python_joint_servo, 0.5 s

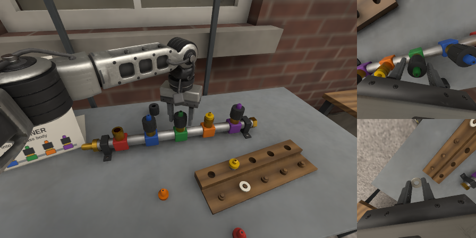R joints 89 95 -74 110 -85 104 -139, 320 -460 990, 0 0 -100, 41 91 0, 25. L joints 92 -1 -92 59 -88 89 -142, 509 -44 918, 0 0 -100, 38 93 0, 53. Torso joints 368. Base. Camera 124 -6 1250, 76 -6 -65, -8 -100 0
right.servo_j([1.560, 1.650, -1.298, 1.927, -1.476, 1.811, -2.433])
right.gripper.move(0.025)
left.servo_j([1.600, -0.021, -1.603, 1.028, -1.531, 1.555, -2.483])
left.gripper.move(0.053)
torso.move(0.368)
base.move(0.000, 0.000, 0.000)

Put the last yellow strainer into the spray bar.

right.gripper.move(0.023)
left.servo_j([1.681, -0.022, -1.558, 1.022, -1.484, 1.634, -2.476])
